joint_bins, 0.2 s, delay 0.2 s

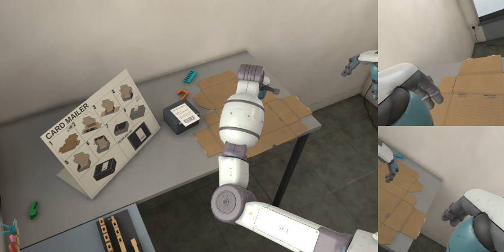R joints 111 53 -53 125 -114 101 -121, 664 -199 290, 0 0 -100, 100 0 0, 119, tips 21 -14 152, 30 130 154, 6 130 155. L joints 94 28 -43 85 66 -80 -9, 869 82 125, 0 -1 -100, -65 76 -1, 76, tips 21 -10 153, 30 -106 155, 6 -106 154. Torso joints 361. Base. Camera 91 745 1081, 61 -27 -75, -41 -91 0

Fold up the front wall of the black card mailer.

128 128 128 128 128 128 128 255 128 128 128 128 128 128 128 128 128 128 127 128 127 128 129 126 163 128 128 128 128 128 128 128 128 128 128 128 128 128
